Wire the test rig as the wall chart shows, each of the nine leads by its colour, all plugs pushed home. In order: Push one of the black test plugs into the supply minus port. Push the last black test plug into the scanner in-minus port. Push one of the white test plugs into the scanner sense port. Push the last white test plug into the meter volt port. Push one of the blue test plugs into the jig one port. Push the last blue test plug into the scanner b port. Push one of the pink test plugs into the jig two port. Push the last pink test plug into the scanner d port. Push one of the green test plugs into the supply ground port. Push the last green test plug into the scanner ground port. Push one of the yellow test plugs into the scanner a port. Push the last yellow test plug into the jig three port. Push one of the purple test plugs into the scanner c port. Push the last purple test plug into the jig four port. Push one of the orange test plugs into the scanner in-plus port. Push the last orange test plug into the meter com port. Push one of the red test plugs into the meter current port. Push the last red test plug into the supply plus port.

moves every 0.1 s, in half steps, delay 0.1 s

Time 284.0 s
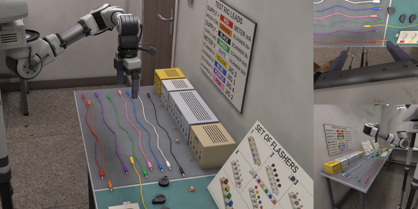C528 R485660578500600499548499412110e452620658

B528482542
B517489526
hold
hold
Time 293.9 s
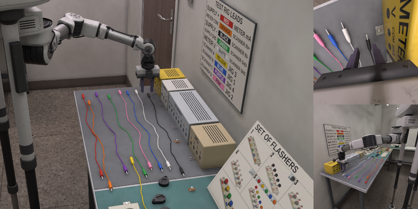C528 R498729712500600500598500521036e412645704

R500526500
R500512500
R500504500
hold
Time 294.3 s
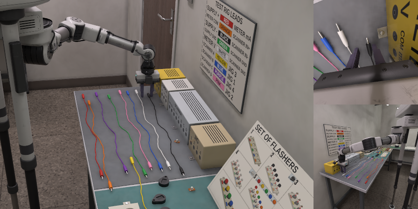C528 R498735712500600500598500521036e413648703

hold
R500504500500500500464
hold
hold
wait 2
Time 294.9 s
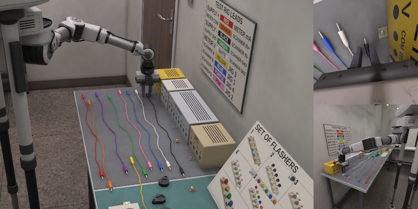C528 R498735712499600500598501521014e413648703

hold
R503492500
R503470500e493476502
R500450497501506499500e489466504
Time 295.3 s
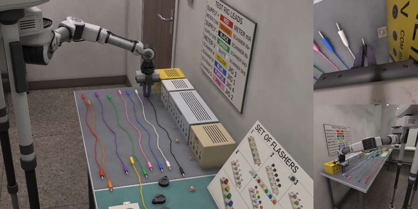C528 R498734712500600500598500521010e413648703

R499446492500516500500
R500456484500524500500
R502472480500530500500
R500482476499536501500e499486501
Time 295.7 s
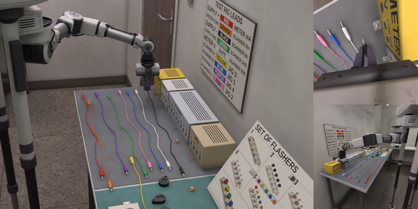C528 R498724710500600501600500508010e411642704

R500486476499538501500e501484499
R500486476500538500500
R501486477500536500500
R501486477500536500500
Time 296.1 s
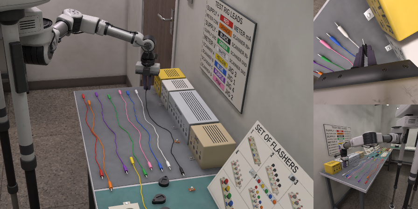C528 R498721704500600500598500481010e411640704

R503488476500536500500
R503490476500538500500
R504490477500538500500e504488498
R504494477500538500500
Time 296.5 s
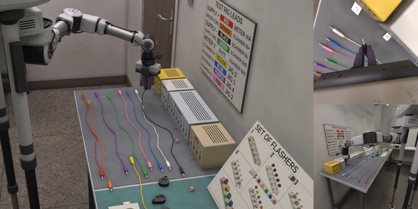C528 R499718700500600500591500459010e411639704

R504496477500536500500
R504496477500536500500
R504498477500536500500
R506500478500538500500
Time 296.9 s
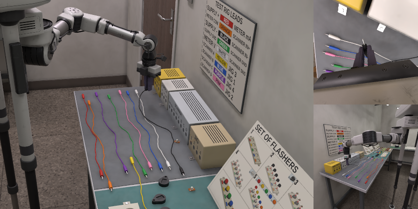C528 R500717695500600500574500433010e412638704

R506500478500538500500e510494498
R506500478500536500500e510494498
R506500478500534500500
R507508483500532500500
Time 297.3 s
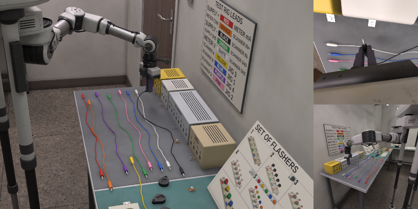C528 R501717690500600500553500415010e414637703

R511518488500532500500
R517530493500530500500
R523542501500528500500
R527538505500522500500
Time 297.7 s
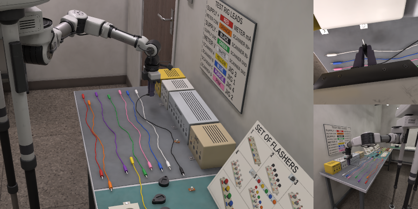C528 R504722688500600500533500405010e416640703

R530522508e526510491
R524506506501504499500
hold
hold
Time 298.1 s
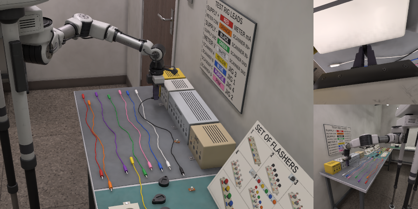C528 R509726689500600500525500403010e422643701

hold
R504500501
R509502502
R513502503
R514500505
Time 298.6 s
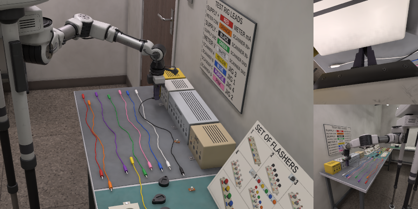C528 R510726690501600500525500403010e423644701

R519498506
R520500504
R522498506
R523498507
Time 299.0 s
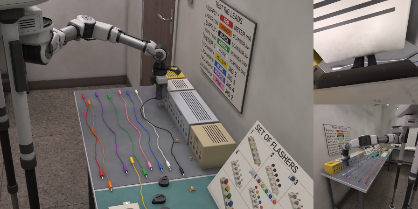C528 R513726690500600500525500403010e426645699

R523498507
R523498507
hold
hold
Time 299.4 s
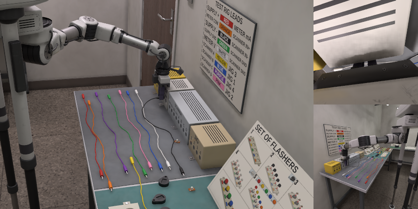C528 R515726691498600499525500403010e429645698

R507498504
R500500500
R497498500
hold
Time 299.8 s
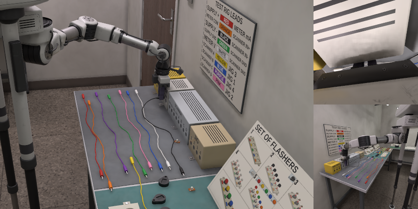C528 R515726691500600500525500403010e428645699

R499498499
hold
R499498499500500500510
R499498499500500500509
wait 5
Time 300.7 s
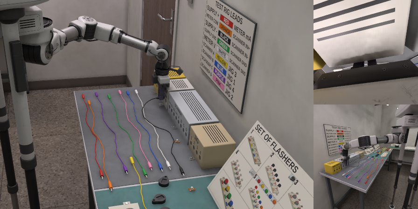C528 R515726691500600500525500403010e427645699

hold
R499496499
R496478499500502500500e495482503
R489460498500504500500e489468506
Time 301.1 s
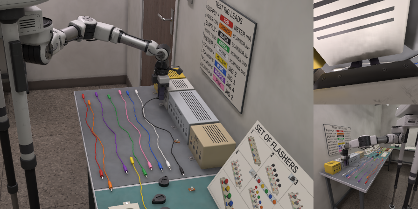C528 R515726691500600500525500403019e427645699

R478458494500510500500
R474468485500518500500
R476480463500526500500
R488486438500532500500
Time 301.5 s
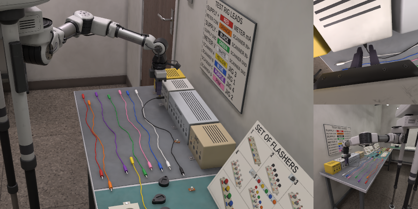C528 R511718689501600500518500402019e423640701

R503492412500536503500
R515498396500536503500e544492483
R521502388500536500500e554498478
R523502389500538500500e558498474
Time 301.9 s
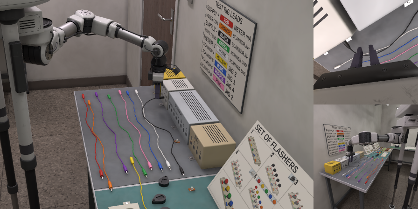C528 R511716672500600500493500400019e427638699

R521502388500538500500e562502469
R523502389500536500500e562506466
R523500389497536500500e563504462
R523500389497536500500
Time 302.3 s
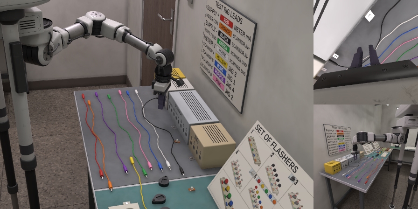C528 R516717649500600501466501406019e440638693

R523500389500538500500
R521500388500538500500
R521502388500536500500e566506441
R523502389500536500500e565504435
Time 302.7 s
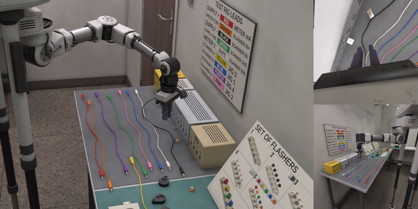C528 R521717625500600500442500419019e454640683

R523502389500538500500e562504430
R521502388500538500500e559504427
R523500389499536499500e556504421
R523500389499536499500
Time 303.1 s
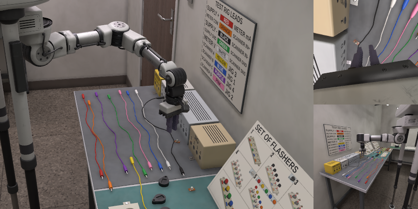C528 R526717602499600500422500437019e467641668

R523500389500536500500
R523500389501536499500
R522500394500536497500e537504407
R520500402499532499500e530504412
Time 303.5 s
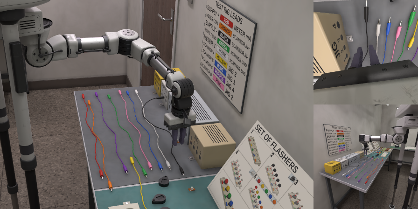C528 R531717578500600501408500460019e478644649

R514500427499524499500e521500431
R508504451500516500500
R507496477
R501500493500502500500
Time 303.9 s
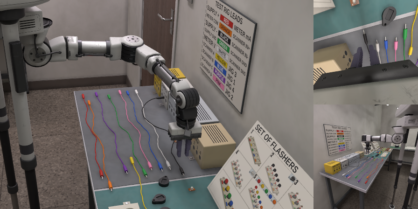C528 R534717562500600500402500478019e482644634

hold
hold
hold
R500516500
R500534500499500499500
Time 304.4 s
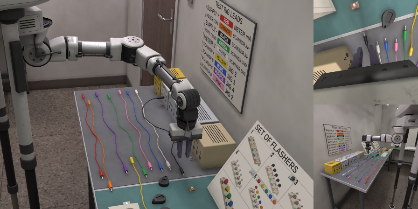C528 R534717561500600500402500479019e482644633

R500550500
R499558501
R500556500
R500550500e499524492
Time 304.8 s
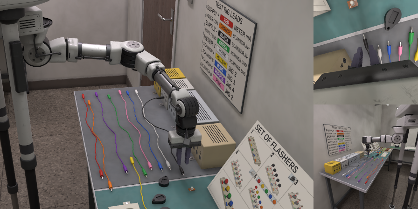C528 R534727561500600500402500479019e482650633

R500538500e498514496
R500526500e500510494
hold
R500504500
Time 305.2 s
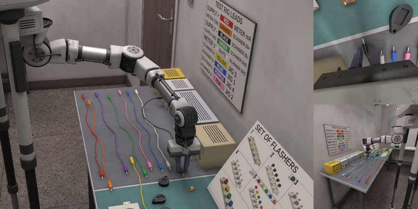C528 R534735561500600500402500479019e482653632

hold
hold
R500504500500500500481
hold
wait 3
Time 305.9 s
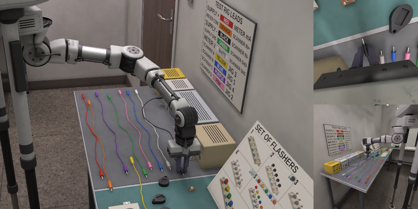C528 R534735561500600500402500479011e482653632

hold
R501492501
R501472501
R498450509500496500500
